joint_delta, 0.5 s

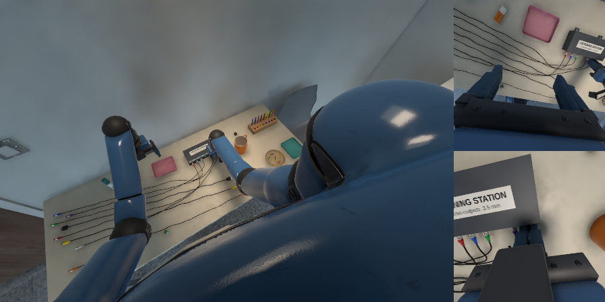R joints 9 19 57 1 -65 -6, 577 -291 34, 21 -2 -98, -7 -100 0, 8. L joints -20 31 85 1 -114 -159, 579 31 287, 4 -4 -100, 0 -100 4, 94. Torso joints 788. Base. Camera 88 -40 940, 43 -30 -85, -57 -82 0

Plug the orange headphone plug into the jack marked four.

R500494519500488500515 L500500499500501500500 B500500500
